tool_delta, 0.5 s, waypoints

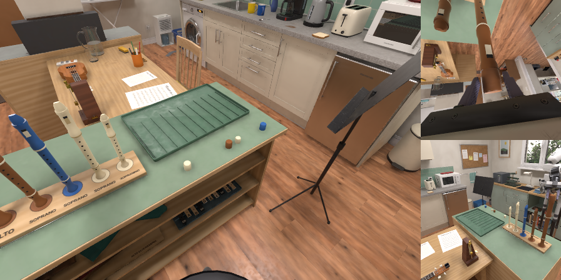R -640 179 295, -61 71 34, -48 0 -88, 51. Base. Camera 644, 0 69 73, 100 0 0

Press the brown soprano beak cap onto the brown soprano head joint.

R505497467499500500490 B500500500
